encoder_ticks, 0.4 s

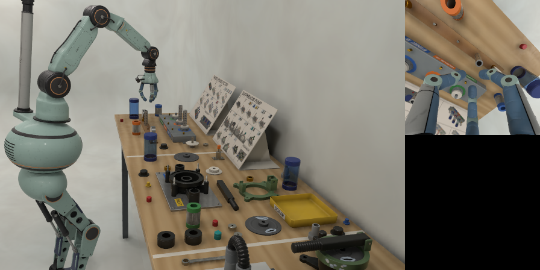R joints 4 23 97 0 53 -72, 497 -40 161, 0 0 -100, 38 92 -1, 29, tips 0 -23 146, 20 11 147, -20 11 146. Torso joints 289. Base. Camera -811 -1753 641, 68 67 -30, 71 -70 5
2099,2313,3149,2052,2653,1225,29,0,-23,146,20,11,147,-20,11,146,289,0,0,2048

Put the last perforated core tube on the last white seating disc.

2081,2324,3194,2053,2601,1176,29,0,-22,146,20,11,146,-20,11,146,289,0,0,2048
